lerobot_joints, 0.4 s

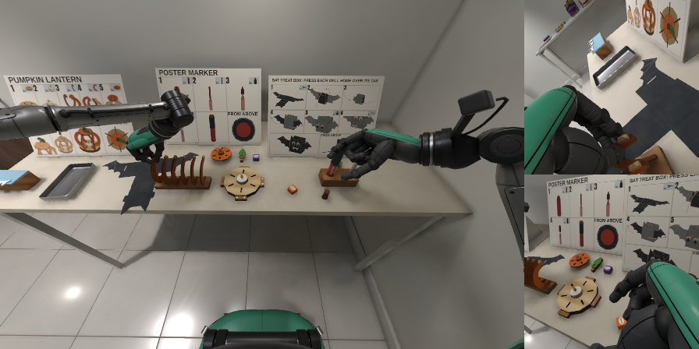R joints 10 42 13 129 83 -76 36, 422 -172 218, -12 75 -65, 99 17 1, 34, tips 15 13 124, 15 81 125, 7 43 74, -10 40 66, -22 39 59. L joints 105 42 -111 88 61 -109 132, 547 339 122, 0 20 -98, -1 -98 -20, 0, tips 15 -39 124, 25 -52 126, 5 -53 125, -10 -41 59, -20 -38 54. Torso joints 237. Base. Head 0 40. Camera 142 0 488, 68 0 -74, 0 -100 0
{"right_j1.pos": 10.0, "right_j2.pos": 41.9, "right_j3.pos": 13.3, "right_j4.pos": 129.0, "right_j5.pos": 83.5, "right_j6.pos": -75.7, "right_j7.pos": 36.2, "right_grip.pos": 35, "right_thumb_x.pos": 14.9, "right_thumb_y.pos": 13.2, "right_thumb_z.pos": 124.3, "right_index_x.pos": 14.9, "right_index_y.pos": 80.6, "right_index_z.pos": 125.5, "right_middle_x.pos": 6.6, "right_middle_y.pos": 43.4, "right_middle_z.pos": 73.7, "right_ring_x.pos": -9.6, "right_ring_y.pos": 40.1, "right_ring_z.pos": 65.9, "right_little_x.pos": -21.7, "right_little_y.pos": 39.4, "right_little_z.pos": 59.5, "left_j1.pos": 105.4, "left_j2.pos": 42.2, "left_j3.pos": -111.0, "left_j4.pos": 88.3, "left_j5.pos": 61.3, "left_j6.pos": -108.8, "left_j7.pos": 132.4, "left_grip.pos": 0, "left_thumb_x.pos": 15.2, "left_thumb_y.pos": -38.7, "left_thumb_z.pos": 124.3, "left_index_x.pos": 24.7, "left_index_y.pos": -51.8, "left_index_z.pos": 125.9, "left_middle_x.pos": 4.6, "left_middle_y.pos": -53.3, "left_middle_z.pos": 124.6, "left_ring_x.pos": -9.5, "left_ring_y.pos": -40.9, "left_ring_z.pos": 58.6, "left_little_x.pos": -20.3, "left_little_y.pos": -38.1, "left_little_z.pos": 54.2, "t1.pos": 237.3, "forward.pos": 0.0, "left.pos": 0.0, "turn_left.pos": 0.0, "pan.pos": 0.0, "tilt.pos": 39.7}

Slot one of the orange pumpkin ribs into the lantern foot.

{"right_j1.pos": 9.8, "right_j2.pos": 41.6, "right_j3.pos": 13.3, "right_j4.pos": 129.0, "right_j5.pos": 83.3, "right_j6.pos": -75.8, "right_j7.pos": 36.0, "right_grip.pos": 35, "right_thumb_x.pos": 14.9, "right_thumb_y.pos": 13.3, "right_thumb_z.pos": 124.3, "right_index_x.pos": 14.9, "right_index_y.pos": 81.1, "right_index_z.pos": 125.5, "right_middle_x.pos": 6.6, "right_middle_y.pos": 43.4, "right_middle_z.pos": 73.8, "right_ring_x.pos": -9.7, "right_ring_y.pos": 40.0, "right_ring_z.pos": 65.5, "right_little_x.pos": -21.4, "right_little_y.pos": 39.3, "right_little_z.pos": 59.0, "left_j1.pos": 119.3, "left_j2.pos": 39.6, "left_j3.pos": -117.0, "left_j4.pos": 89.2, "left_j5.pos": 70.9, "left_j6.pos": -111.3, "left_j7.pos": 129.7, "left_grip.pos": 0, "left_thumb_x.pos": 19.3, "left_thumb_y.pos": -69.5, "left_thumb_z.pos": 109.1, "left_index_x.pos": 18.6, "left_index_y.pos": -33.1, "left_index_z.pos": 116.7, "left_middle_x.pos": 5.0, "left_middle_y.pos": -40.4, "left_middle_z.pos": 117.1, "left_ring_x.pos": -9.7, "left_ring_y.pos": -41.1, "left_ring_z.pos": 58.1, "left_little_x.pos": -20.1, "left_little_y.pos": -37.8, "left_little_z.pos": 54.5, "t1.pos": 238.3, "forward.pos": 0.0, "left.pos": 0.1, "turn_left.pos": 0.0, "pan.pos": 0.1, "tilt.pos": 39.6}
